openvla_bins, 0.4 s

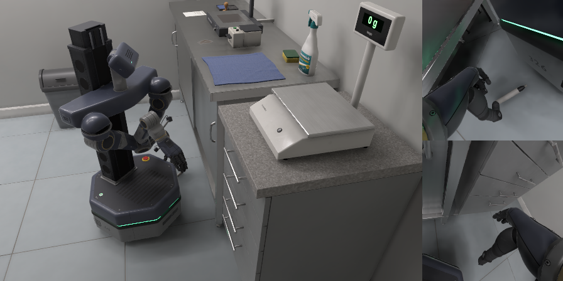R -168 106 1542, 0 81 59, 84 32 -44, 96, tips 15 -12 123, 21 106 124, 4 106 125, -13 107 122, -28 104 102. L -233 185 2249, 2 81 58, -80 -34 50, 30, tips 16 -17 108, 15 -80 112, 6 -44 74, -10 -40 66, -21 -39 59. Camera 1558, -1 -81 -59

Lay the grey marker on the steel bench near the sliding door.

128 128 128 128 128 128 255 128 128 128 128 128 128 128 128 128 128 128 128 128 128 128 125 143 134 130 124 128 47 128 127 128 129 135 128 128 128 128 128 128 128 128 128 128
